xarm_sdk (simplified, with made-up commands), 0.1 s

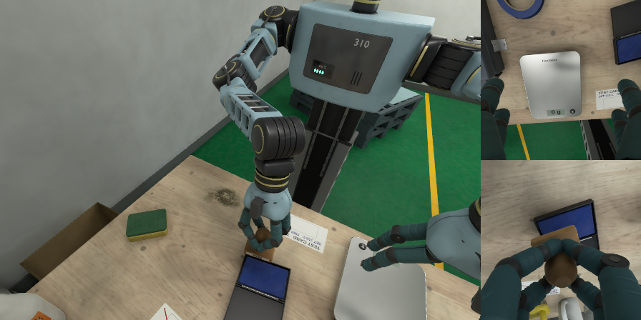R 574 61 1022, 20 13 -97, -1 99 13, 0, tips 19 -5 130, 19 6 131, -19 6 130, -19 -5 130. L 556 291 1130, 0 0 -100, 0 -100 0, 112, tips 19 66 131, 19 -66 131, -19 -66 131, -19 66 131. Camera 810 148 1450, -63 -41 -67, -58 81 5
right.set_servo_cartesian([574.2, 60.5, 1022.1, 172.4, 11.6, 179.2])
right.set_gripper_position(0)
right.move_thumb(19.2, -5.2, 130.4)
right.move_index(18.6, 6.2, 130.7)
right.move_middle(-18.6, 6.1, 130.5)
right.move_ring(-18.6, -5.5, 130.3)
left.set_servo_cartesian([555.7, 291.3, 1129.6, 179.9, 0.1, 0.0])
left.set_gripper_position(850)
left.move_thumb(18.6, 66.1, 131.0)
left.move_index(18.6, -66.1, 131.0)
left.move_middle(-18.6, -66.1, 131.0)
left.move_ring(-18.6, 66.2, 131.0)

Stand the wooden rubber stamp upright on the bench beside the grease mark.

right.set_servo_cartesian([554.1, 1.2, 1021.4, 172.8, 10.9, 179.3])
right.set_gripper_position(1)
right.move_thumb(18.9, 2.6, 126.6)
right.move_index(18.6, -5.7, 124.8)
right.move_middle(-18.6, -5.7, 124.6)
right.move_ring(-18.6, 6.2, 124.6)
left.set_servo_cartesian([555.6, 290.6, 1129.9, 180.0, 0.1, 0.0])
